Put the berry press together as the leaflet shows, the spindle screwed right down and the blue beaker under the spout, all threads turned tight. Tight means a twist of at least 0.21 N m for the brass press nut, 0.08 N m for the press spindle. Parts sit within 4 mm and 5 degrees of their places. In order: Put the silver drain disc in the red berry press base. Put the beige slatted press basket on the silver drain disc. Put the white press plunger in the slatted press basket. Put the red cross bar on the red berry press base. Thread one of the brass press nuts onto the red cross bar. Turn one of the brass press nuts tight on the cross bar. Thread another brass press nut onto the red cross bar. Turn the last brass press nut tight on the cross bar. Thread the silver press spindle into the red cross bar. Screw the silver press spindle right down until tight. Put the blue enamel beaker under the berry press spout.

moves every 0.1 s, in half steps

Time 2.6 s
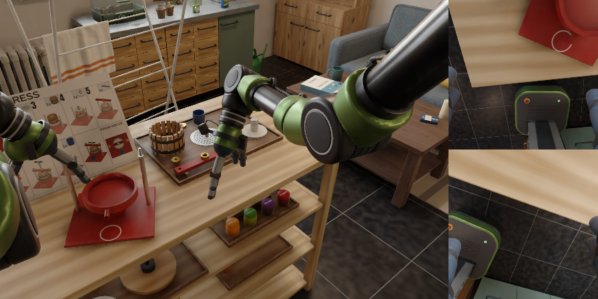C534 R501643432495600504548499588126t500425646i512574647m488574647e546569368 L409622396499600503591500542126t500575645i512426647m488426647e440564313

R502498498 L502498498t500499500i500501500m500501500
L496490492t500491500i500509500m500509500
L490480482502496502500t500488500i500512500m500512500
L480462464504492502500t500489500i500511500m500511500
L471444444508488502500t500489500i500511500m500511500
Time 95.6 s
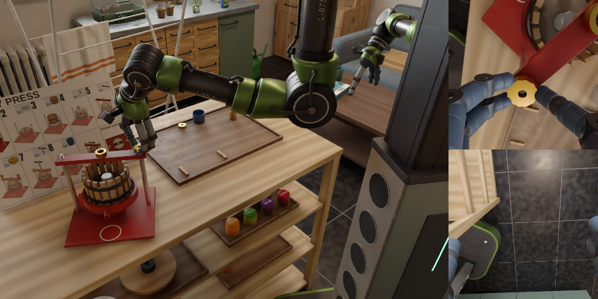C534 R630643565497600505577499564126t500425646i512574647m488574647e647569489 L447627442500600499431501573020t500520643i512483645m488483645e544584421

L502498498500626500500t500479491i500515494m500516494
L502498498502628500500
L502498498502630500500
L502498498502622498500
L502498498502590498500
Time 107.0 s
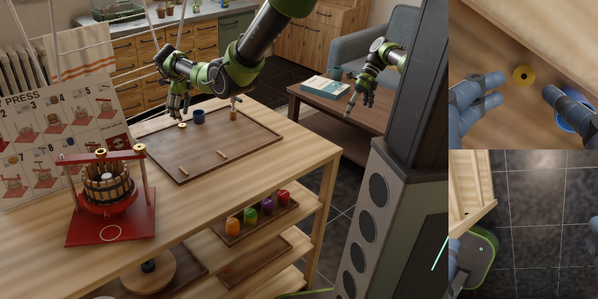C534 R630668565497600505577499564126t500425646i512574647m488574647e647593489 L461662548497600494540506591038t500528646i512473647m488473646e506591466

hold
L502502496t500501500i500499500
L502516496t500502500i500498500m500498501
L502532496498502500500
R502498498 L502544496t500502500i500498500
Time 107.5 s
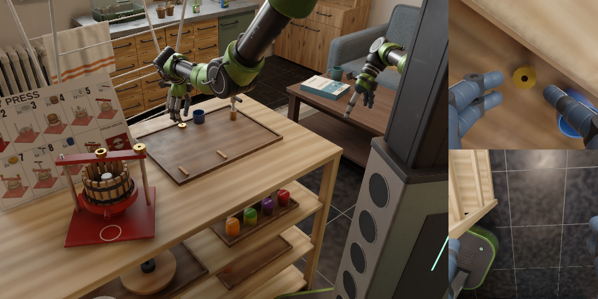C534 R630668565497600505577499564126t500425646i512574647m488574647e647593489 L461665548497600494541507591041t500529646i512472647m488471647e506591466

L502546496
L502542496
L502534498
L502524498
L502514498
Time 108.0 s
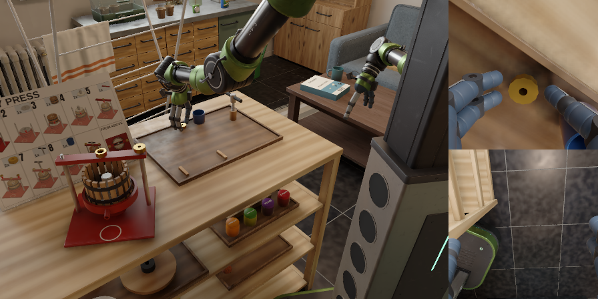C534 R630668565497600505577499564126t500425646i512574647m488574647e647594489 L461673548497600493541507591042t500530646i512471647m488471647e504588469

hold
L500502498
hold
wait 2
Lt500496500i500504500m500505500
Lt500495500i500505500m500506500
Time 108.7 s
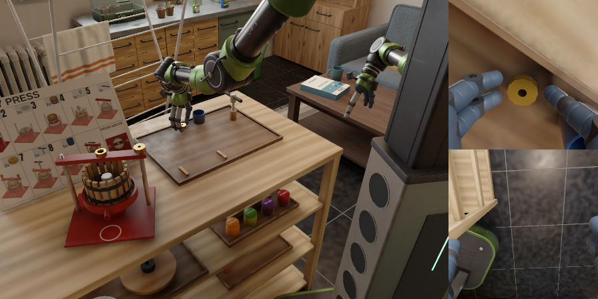C534 R630668565497600505577499564126t500425646i512574647m488574647e647593489 L461673548497600494541507591042t500530645i512471647m488471647e503588469

Li500505500
Lt500495500i500505500m500506500
Lt500495500i500505500m500506500
Lt500495500i500505500m500506500
Lt500495500i500505500m500506499
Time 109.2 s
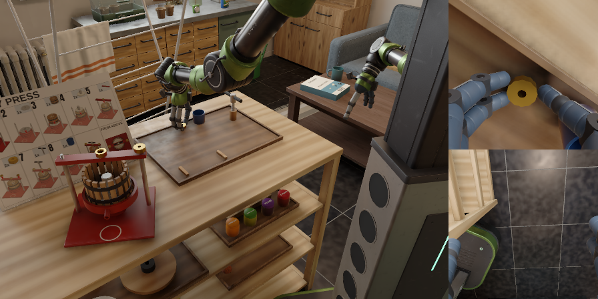C534 R630668565497600505577499564126t500425646i512574647m488574647e647593489 L461673548497600494541507591026t500523645i512479647m488480647e503588469

Lt500495500i500505500m500501499
Lt500501500i500505500
Lt500499499i500501499m500502499
Lt500494498i500504498m500507498
Lt500488496i500507497m500510497
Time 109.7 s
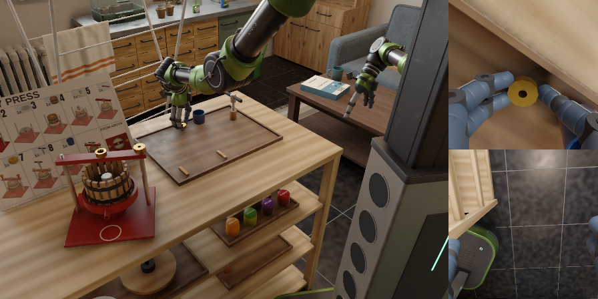C534 R630668565497600505577499564126t500425646i512574647m488574647e647593489 L461673548497600494541507591024t500523645i512482647m488481647e503588469

L502500496t500486495i500509497m500511497
L502494496i500509497
L502486496t500488496m500511497
L502478498
L502474498
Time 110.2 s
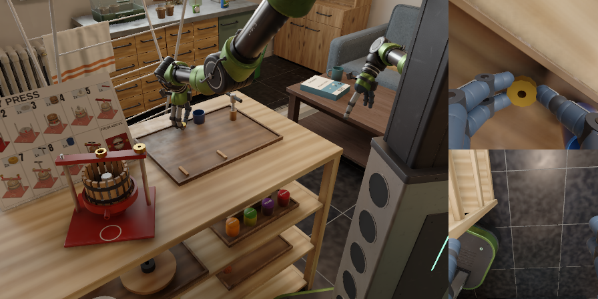C534 R630668565497600505577499564126t500425646i512574647m488574647e647594489 L461672548497600493541507591021t500520644i512482646m488482647e504588469

hold
L502486498
hold
hold
hold
hold
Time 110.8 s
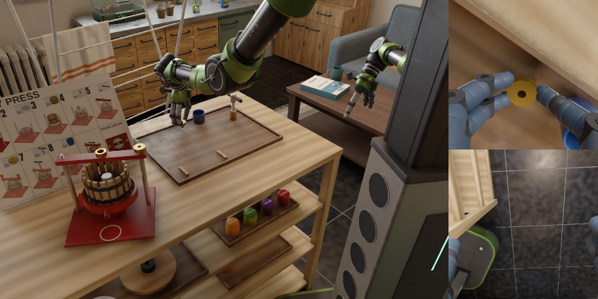C534 R630668565497600505577499564126t500425646i512574647m488574647e647594489 L461670548497600493541507591021t500520644i512482646m488482647e505589468

R502490498e500488506 L502490498e498488504
R502476498e500474506 L502476498e498474504
R500458498e500458504 L502458498e498458502
R500442498e500448504 L502440496e500450502
R500434496e500444502 L502432496e500444500
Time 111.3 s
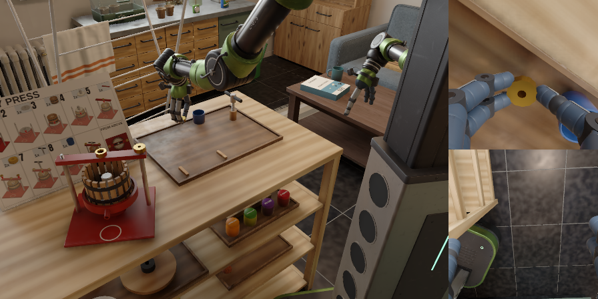C534 R630663565497600505577499564126t500425646i512574647m488574647e647589489 L461665548497600493541507591021t500520644i512482646m488482647e505585468

R502434496e500442504 L502430496e500442502
R502438498e500440504 L502436498e498440504
R502440498e500440506 L500438498e498440504
R502442498e500440506 L502440498e498440504
R502442498e500440506 L502440498e498438504
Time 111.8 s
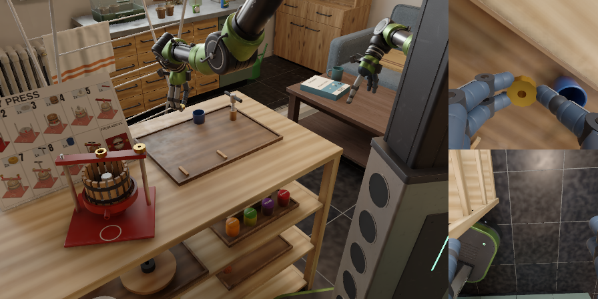C534 R630650565497600505577499564126t500425646i512574647m488574647e647578489 L461652548497600493541507591021t500520644i512482646m488482647e505574467

R500444498e500438506 L502442498e496438506
R500448498e500438508 L502448498e496436508
R500460498e500442510 L502460498e494440510
R502476498
hold
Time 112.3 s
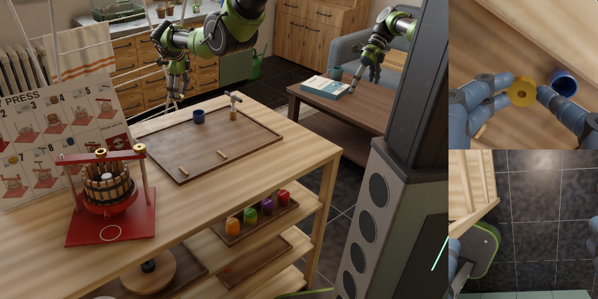C534 R630642565497600505577499564126t500425646i512574647m488574647e647567489 L461644548497600493541507591021t500520644i512482646m488482647e505563468

hold
hold
hold
hold
L494490484506496502500
L486486468514490506500t500489497i500510497m500512496
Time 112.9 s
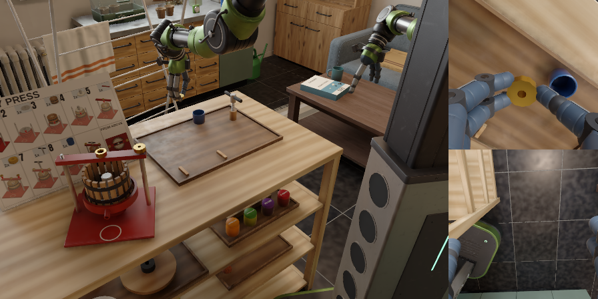C534 R630641565497600505577499564126t500425646i512574647m488574647e647567489 L461643548497600494541507591021t500520644i512482646m488482647e505563467

L471480442524482510500
L461474418530474514500
L447468390536464518500
L437462369540454522500
L429460355540446522500
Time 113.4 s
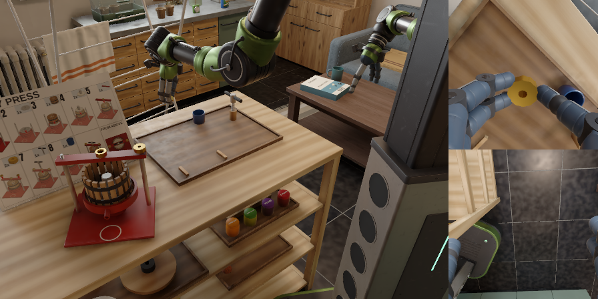C534 R630641565497600505577499564126t500425646i512574647m488574647e647567489 L453639535489599510526493596021t500521645i512483646m488483647e515576446

L425458349538442520500
L423460349532438516500
L423460349528436512500
L421462351522434506500
L421462351518432502500
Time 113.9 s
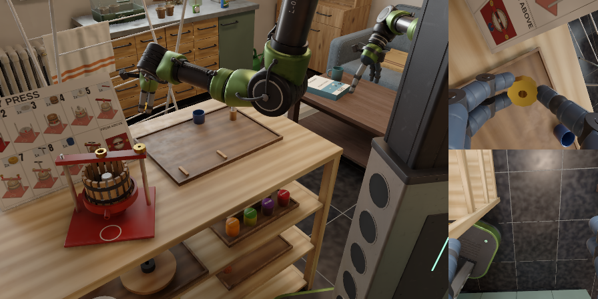C534 R630641565497600505577499564126t500425646i512574647m488574647e647566489 L438631506471592525489471595021t500521645i512483646m488483647e530581427

L419462351512430496500
L419464351508430490500
L417464351504430484500
L415466351500432478500
L413466351496432470500
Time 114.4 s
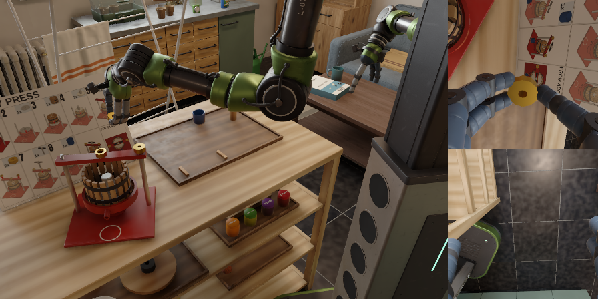C534 R630641565497600505577499564126t500425646i512574647m488574647e647566489 L421623474467593515442467575021t500521645i512483646m488483647e531581424

L413468351494434464500
L415470355492436458500
L419474361490440456500
L427482375490450456500
L439490395492460460500
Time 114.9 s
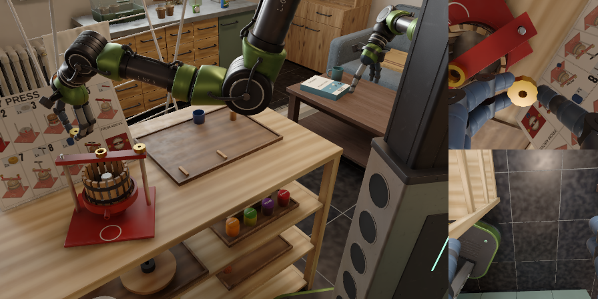C534 R630641565497600505577499564126t500425646i512574647m488574647e647566489 L405619446490599502411490545021t500521645i512483646m488483647e511578425

L457498422494472468500
L474504450496480476500
L488506472
hold
L500498494498498498500
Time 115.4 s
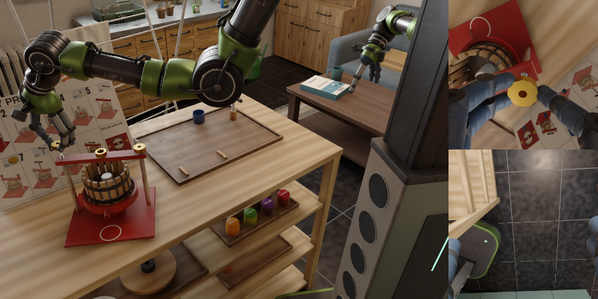C534 R630641565497600505577499564126t500425646i512574647m488574647e647566489 L399620435506600499406506532021t500521645i512483646m488483647e498573424

hold
hold
hold
L502508498
L502516496502502500500
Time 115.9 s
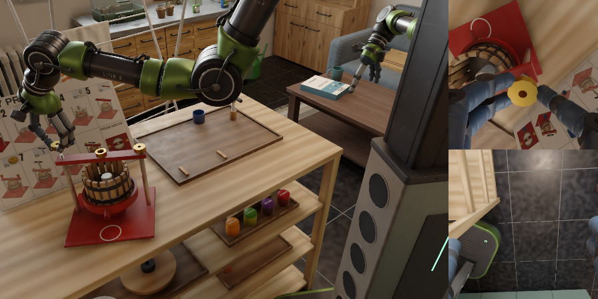C534 R630641565497600505577499564126t500425646i512574647m488574647e647566489 L399621435506600498406507532021t500521645i512483646m488483647e498573424

L502522496
L502520496
L502516498
L502514498
L504512498
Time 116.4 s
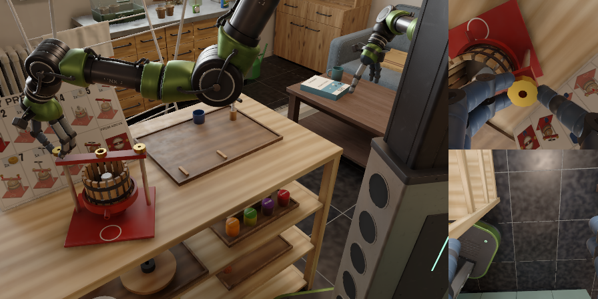C534 R630641565497600505577499564126t500425646i512574647m488574647e647566489 L399624435507600499406507533021t500521645i512483646m488483647e498573424

L504508498500506500500
L504508500500536500500
L504508500500570498500
R500498498 L504508500500596498500
L500500498500610500500
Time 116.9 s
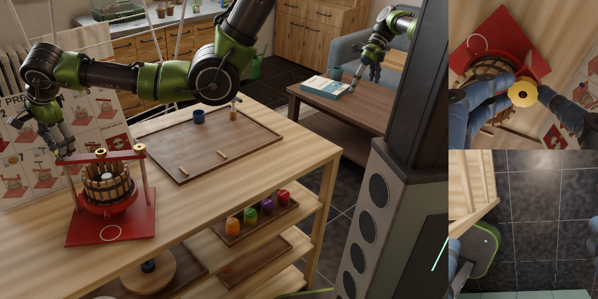C534 R630641565497600505577499564126t500425646i512574647m488574647e647566489 L400626435507600496424508564021t500521645i512484646m488483646e496572423

L500498498502614502500
L502498498502618502500
L502498498502618500500
L502498498502618500500i500507497
L502498498502618500500
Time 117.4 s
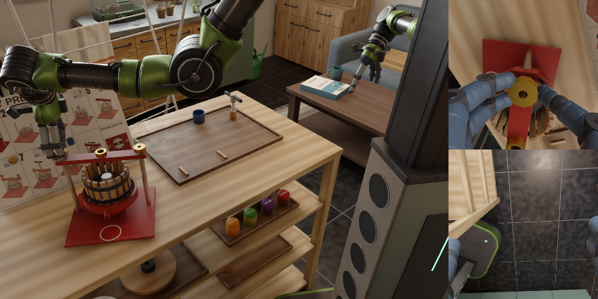C534 R630641565497600505577499564126t500425646i512574647m488574647e647566489 L400626435501600492492508599021t500521645i512484646m488483646e488567422

L502498498502618500500
L502498498502618498500
L502498498502612498500
L502498498500582498500
L502498498500548498500
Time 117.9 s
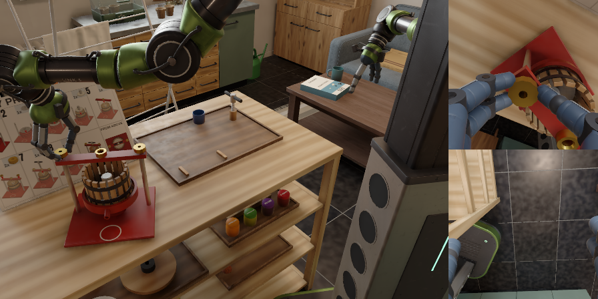C534 R630641565497600505577499564126t500425646i512574647m488574647e647566489 L400626435497600494559507581021t500521645i512484646m488483646e477559422

hold
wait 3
Lt500491497i500505498m500508497
Lt500497499i500502499m500503499
Lt500501500i500499500m500499500
L502498498500498500500t500502500i500498500m500498500
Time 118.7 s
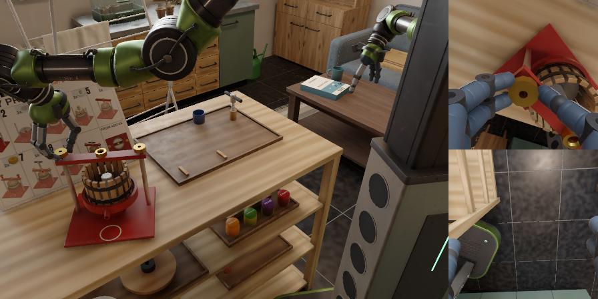C534 R630641565497600505577499564126t500425646i512574647m488574647e647566489 L400626435497600494563507577023t500522645i512483646m488483647e476558423

Lt500503500i500497500m500497500
L502496496500496500500t500504500i500496500m500496500
L502494490500482502500t500513500i500487501m500486500
L500494484498466502500t500519500i500479501m500479500
L500492478498452504500i500479501m500479500
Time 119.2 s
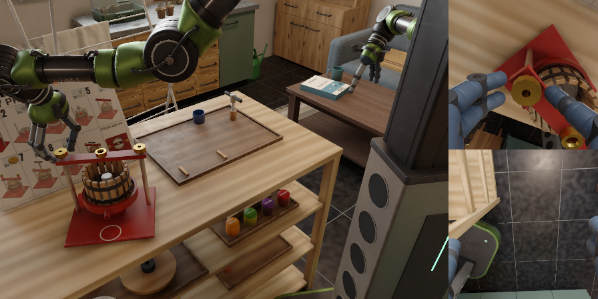C534 R630641565497600505577499564126t500425646i512574647m488574647e647566489 L399626434497600493556507582046t500534646i512472647m488471647e477559422

L496490476498444504500m500486500
L498492474498442504500
L500492474498446502500
L512494472498462502500
L524496468500478502500
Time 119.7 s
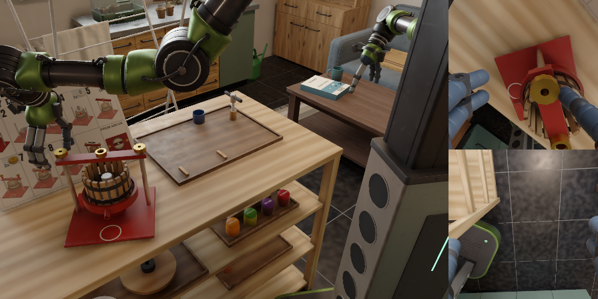C534 R630641565497600505577499564126t500425646i512574647m488574647e647566489 L399624430498600491524509597071t500545645i512458647m488457647e482563420

L526498460
L522498452
L506498450t500495501
L488498452t500492501
L468498462
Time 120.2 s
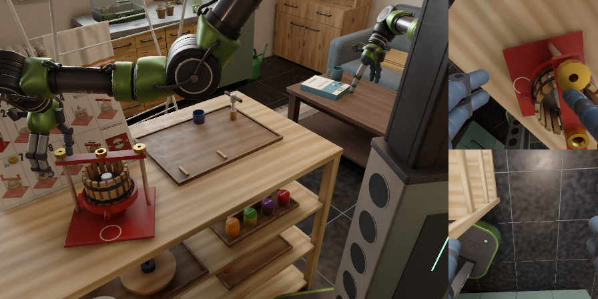C534 R630641565497600505577499564126t500425646i512574647m488574647e647567489 L402624422498600491520509598074t500549646i512457647m488457647e485565417

L454498476t500491500
L448498496
L452500512t500498500
L468500528t500502500
L482496536t500504500
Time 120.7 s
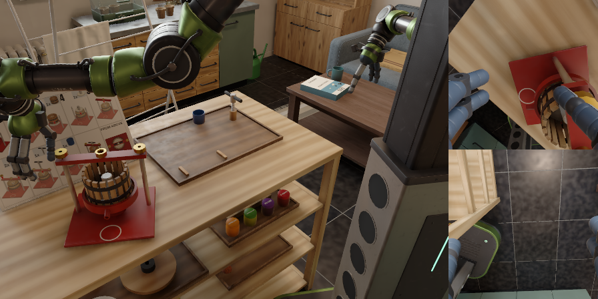C534 R629641565497600505577499564126t500425646i512574647m488574647e647566489 L393625421498600491520509598066t500540646i512457647m488457647e477558416

L502494540
L518496540
L534498532t500504500
L546500522t500505500
L556502501t500505500
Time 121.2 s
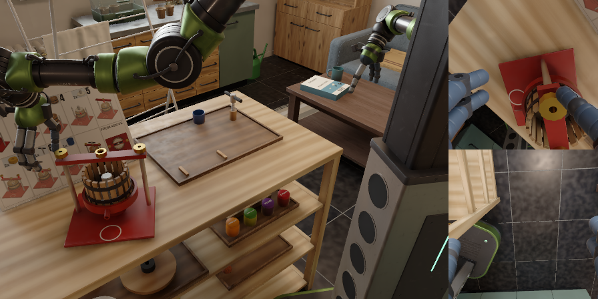C534 R630641565497600505577499564126t500425646i512574647m488574647e647566489 L394624429497600491519510598071t500545646i512457647m488457647e480561419

L558500483
L544498466
L528498454t500496500
L506500450t500495500
L486500452t500493500
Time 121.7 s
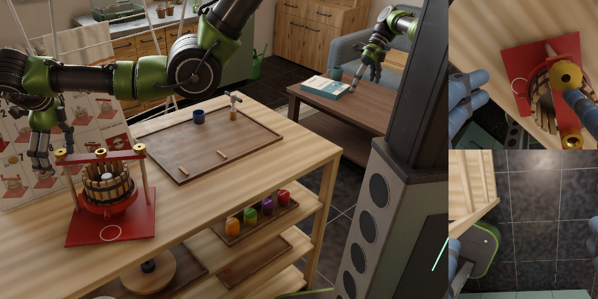C534 R630641565497600505577499564126t500425646i512574647m488574647e647567489 L403624424498600491520509598076t500550646i512457647m488457647e486566418

L468500462t500492500
L456498476t500492500
L448498496
L452498512
L466500528
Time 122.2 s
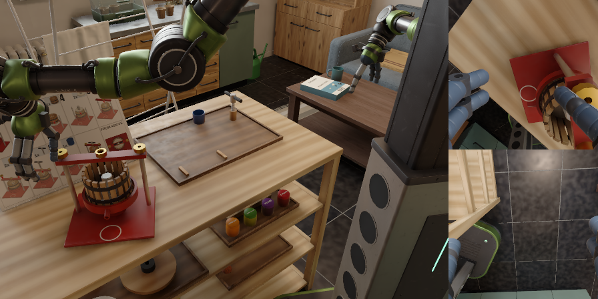C534 R630641565497600505577499564126t500425646i512574647m488574647e647566489 L395625420498600491520509598066t500540645i512457647m488457647e478560416

L482498538t500502500
L502496540t500503500
L518496538t500504500
L534498530t500504500
L546498520t500505500
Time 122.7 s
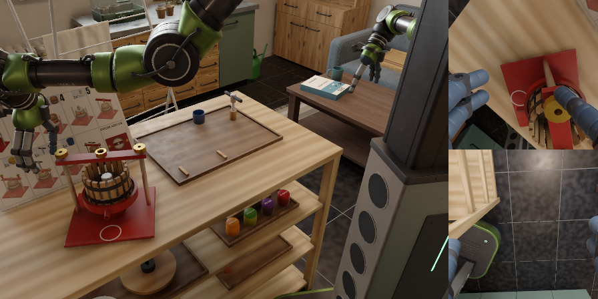C534 R630641565497600505577499564126t500425646i512574647m488574647e647566489 L393624427497600491519510598066t500541645i512457647m488457647e478559419

L556500501t500505500
L556500481
L544498466
L528498454t500496500
L506500450t500495500
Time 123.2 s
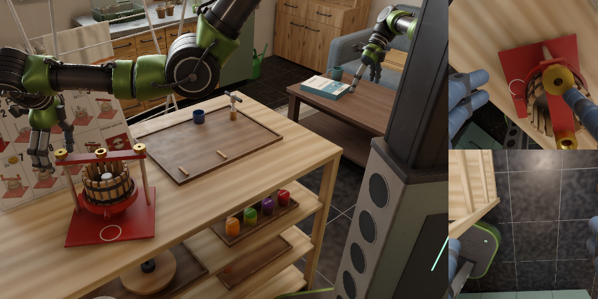C534 R630641565497600505577499563126t500425646i512574647m488574647e647567489 L402624426498600491520509598076t500550645i512457647m488457647e486566418

L486500452t500493500
L468500462t500492500
L456498476t500492500
L446498494t500493500
L448498512t500497500
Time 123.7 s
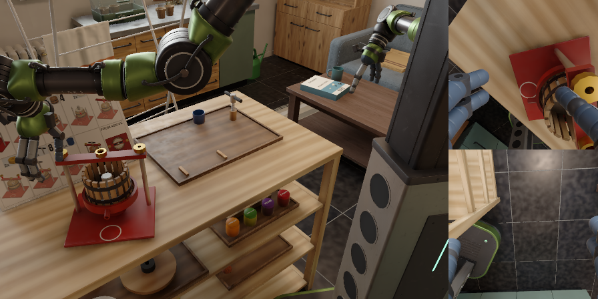C534 R630641565497600505577499564126t500425646i512574647m488574647e647566489 L399625419498600491521509597067t500542645i512457647m488457647e480561416

L464500528
L482498536t500502501
L502494540t500504501
L520496538
L536498530t500505500
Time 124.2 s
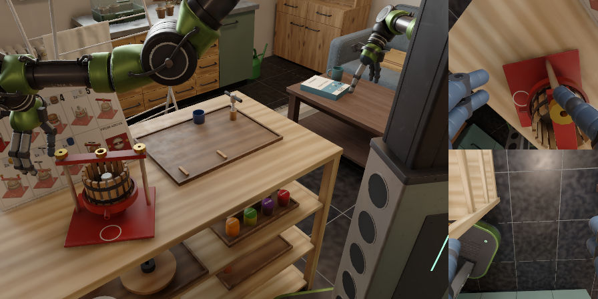C534 R630641565497600505577499564126t500425646i512574647m488574647e647566489 L392625426498600491519510598066t500540646i512457647m488457647e477558418

L546500522t500506500
L540500510t500505500
Lt500501500
hold
Lt500498499
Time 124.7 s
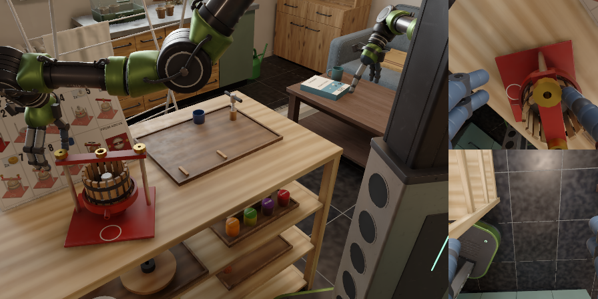C534 R630641565497600505577499564126t500425646i512574647m488574647e647566489 L398625429498600491519510598073t500548646i512457647m488457647e482563420

Lt500497499
Lt500496499
L504498496t500495500
L516498490t500495500
L526498478t500494500
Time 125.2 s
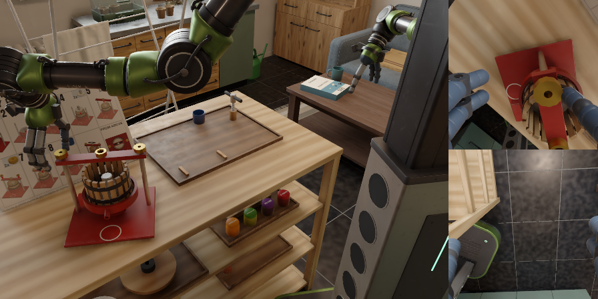C534 R630641565497600505577499564126t500425646i512574647m488574647e647566489 L399625429498600491520509598073t500547645i512457647m488457647e483563420

L528498466
L522498454t500493501
L506498450t500492501
L486498452498500500500t500490501
L468498462t500491500
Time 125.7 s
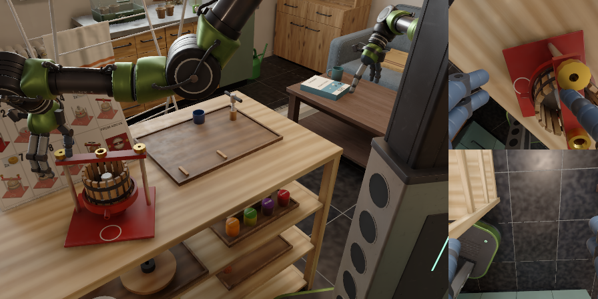C534 R630641565497600505577499564126t500425646i512574647m488574647e647567489 L402625422498600491520509597070t500544646i512457647m488457647e485565417

L456498476t500495500
L452498496
L458498512t500503500
L470496528t500504500
L484496536t500504500
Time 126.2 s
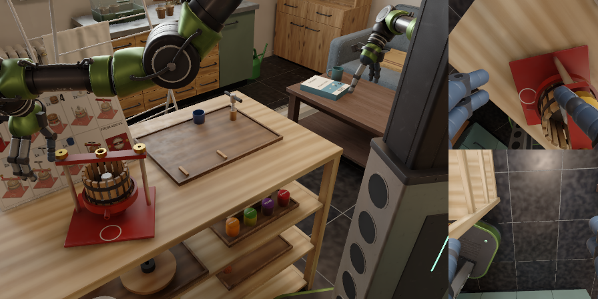C534 R630641565497600505577499564126t500425646i512574647m488574647e647566489 L393625421499599490520510597066t500540646i512457647m488457647e477558416

L500496542t500504500
L516500540t500505500
L534500534t500506500
L548500522t500507500
L554500502
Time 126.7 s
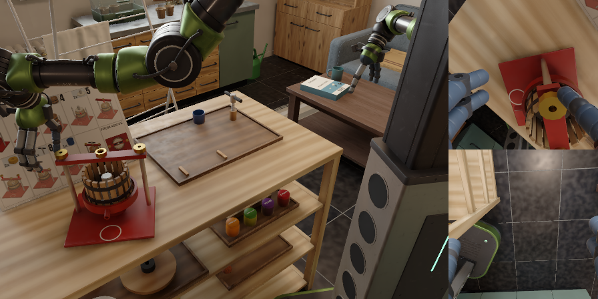C534 R630641565497600505577499564126t500425646i512574647m488574647e647566489 L395625429498599490519510598072t500546646i512457647m488457647e479561420

L554500482
L542498466t500498500
L526500456t500496500
L506500452t500495500
L488500454t500493500
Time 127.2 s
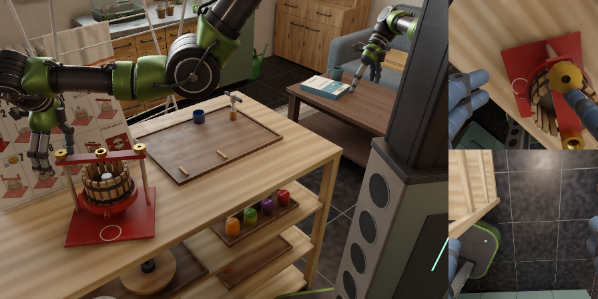C534 R630641565497600505577499563126t500425646i512574647m488574647e647567489 L402625424498600490520510597076t500551645i512457647m488457647e486565418

L470498462t500491500
L456498474t500490500
L446498494t500492500
L446498512t500496500
L464500528t500499500
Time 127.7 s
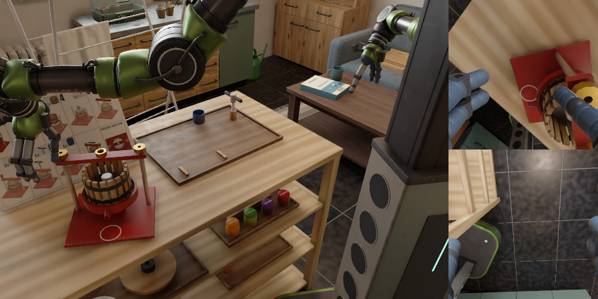C534 R630641565497600505577499564126t500425646i512574647m488574647e647566489 L396625420498600490521510597066t500540645i512457647m488457647e478559416

L480498538t500502500
L502494540t500504500
L520496538t500504500
L534498530t500504501
L544500520t500505501
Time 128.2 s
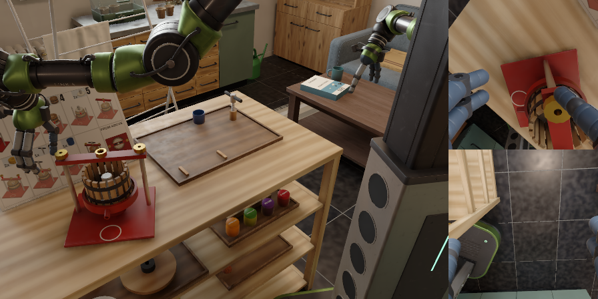C534 R630641565497600505577499564126t500425646i512574647m488574647e647566489 L393625427498599490519510598066t500540645i512457647m488457647e478559419

L542500510t500505500
hold
hold
Lt500498500
Lt500497500
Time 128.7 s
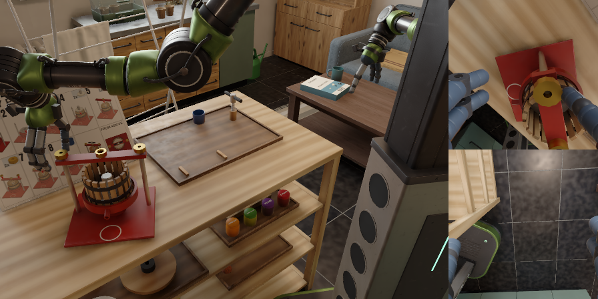C534 R630641565497600505577499564126t500425646i512574647m488574647e647566489 L398625429498599490520510598073t500548645i512457647m488457647e482563420

Lt500496500
L504498496
L516498488t500495500
L528498478t500495500
L530500466t500494500
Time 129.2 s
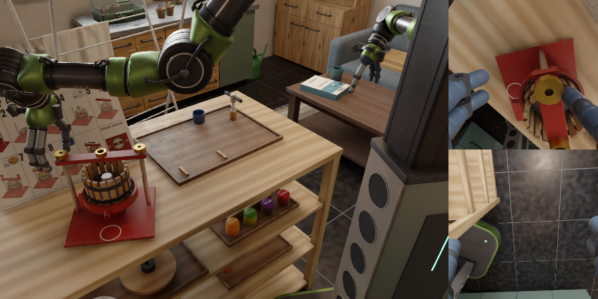C534 R630641565497600505577499564126t500425646i512574647m488574647e647566489 L400625429498600490520510597073t500548645i512457647m488457647e483564420

L522498454t500493500
L506498450t500492500
L488498450t500490500
L468498460t500490500
L456498476t500494500
